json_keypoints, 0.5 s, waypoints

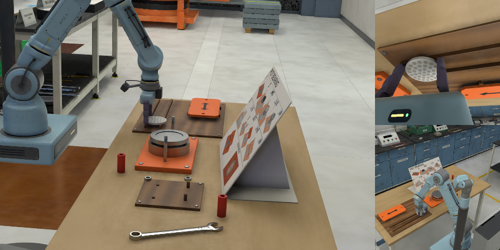R 466 98 28, 1 0 -100, 0 100 0, 71. Base. Camera 743 -1928 641, -7 95 -30, 100 8 4
{"arm": {"points": [465.0, 98.6, 147.8, 465.7, 53.0, 27.9, 465.7, 143.8, 27.8]}, "base": [0.0, 0.0, 0.000]}

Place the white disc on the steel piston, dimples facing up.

{"arm": {"points": [480.4, 39.7, 217.9, 480.8, -2.8, 97.9, 480.6, 81.8, 97.8]}}
